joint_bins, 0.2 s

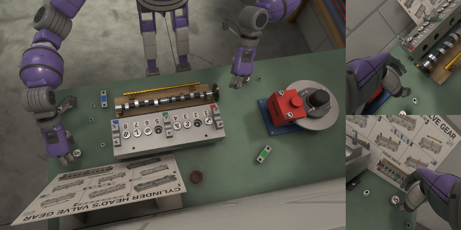R joints 65 50 -30 66 57 -59 -1, 609 -437 76, 0 0 -100, 100 0 0, 44, tips 15 18 124, 24 76 126, 6 76 125, -10 40 66. L joints 97 66 -92 129 44 -61 61, 447 179 111, 0 0 -100, -97 25 0, 44, tips 15 -18 124, 24 -77 126, 7 -76 126, -10 -40 66. Torso joints 470. Base. Camera 842 -148 868, -35 9 -93, 18 98 3

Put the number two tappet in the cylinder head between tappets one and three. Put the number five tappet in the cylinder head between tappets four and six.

128 128 128 128 128 128 128 117 128 128 128 128 128 128 128 128 128 128 128 128 118 156 125 130 125 153 110 117 128 128 128 128 128 128 128 128 128 128 128 128 128 128 128 128
